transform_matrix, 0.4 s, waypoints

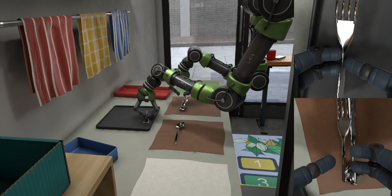R 443 -185 56, -1 0 -100, -100 2 1, 18, tips 0 -18 130, 12 17 131, -12 17 130. L 598 13 8, 4 7 -100, 98 17 5, 2, tips 0 10 129, 12 -9 130, -12 -9 130. Base. Camera 301 1139 515, 23 -91 -33, -97 -23 -6
right matrix: -0.022 -1.000 -0.006 0.443 -1.000 0.022 0.004 -0.185 -0.004 0.006 -1.000 0.056; gripper: 0.018; thumb: 0.000 -0.018 0.130; index: 0.012 0.017 0.131; middle: -0.012 0.017 0.130
left matrix: -0.176 0.984 0.037 0.598 0.982 0.173 0.074 0.013 0.067 0.049 -0.997 0.008; gripper: 0.002; thumb: 0.000 0.010 0.129; index: 0.012 -0.009 0.130; middle: -0.012 -0.009 0.130
base: 0.000 0.000 0.000

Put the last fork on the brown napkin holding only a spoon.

right matrix: -0.022 -1.000 -0.006 0.443 -1.000 0.022 0.004 -0.184 -0.004 0.006 -1.000 0.055; middle: -0.012 0.016 0.130
left matrix: -0.176 0.984 0.037 0.598 0.982 0.173 0.075 0.014 0.067 0.049 -0.997 0.015; gripper: 0.001; thumb: 0.000 0.007 0.127; index: 0.012 -0.007 0.129; middle: -0.012 -0.006 0.130
